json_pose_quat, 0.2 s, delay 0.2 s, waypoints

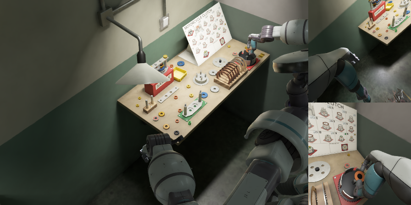R 646 -681 97, 14 12 -98, 63 -77 0, 20, tips 24 30 134, 26 84 136, 8 56 79. L 441 450 235, -24 4 -97, -95 17 25, 119, tips 22 14 152, 30 -130 154, 6 -130 154. Base. Camera -99 938 1428, 50 -46 -73, -73 -69 -6
{"right": {"position": [0.646, -0.681, 0.097], "rotation": [0.032, -0.938, -0.335, -0.085], "gripper": 0.020, "thumb": [0.024, 0.030, 0.134], "index": [0.026, 0.084, 0.136], "middle": [0.008, 0.056, 0.079]}, "left": {"position": [0.441, 0.450, 0.235], "rotation": [0.080, 0.636, -0.762, -0.096], "gripper": 0.119, "thumb": [0.022, 0.014, 0.152], "index": [0.030, -0.130, 0.154], "middle": [0.006, -0.130, 0.154]}, "base": [0.000, 0.000, 0.000]}

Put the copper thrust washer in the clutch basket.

{"right": {"position": [0.649, -0.680, 0.088], "rotation": [0.033, -0.938, -0.336, -0.084], "gripper": 0.005, "thumb": [0.024, 0.034, 0.132], "index": [0.027, 0.079, 0.133], "middle": [0.008, 0.055, 0.079]}, "left": {"position": [0.443, 0.450, 0.234], "rotation": [0.085, 0.636, -0.761, -0.099]}, "base": [-0.001, 0.000, 0.000]}
